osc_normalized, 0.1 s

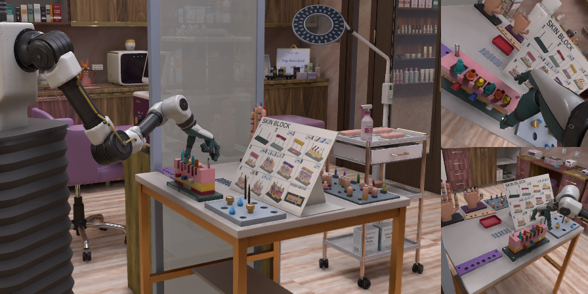R 509 -406 139, 0 0 -100, 85 -53 0, 96, tips 15 -12 123, 23 106 124, 6 103 125, -10 41 66, -21 39 60. Base. Camera -1363 -1357 588, 89 41 -19, 42 -91 0

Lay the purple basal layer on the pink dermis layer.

[0.000, 0.000, 0.000, 0.000, 0.000, 0.000, -1.00, 0.000, 0.000, 0.000, 0.000, 0.000, 0.000, 0.000, 0.000, 0.000, 0.000, 0.000, 0.000, 0.000, 0.000, 0.000, 0.000, 0.000, 0.000]
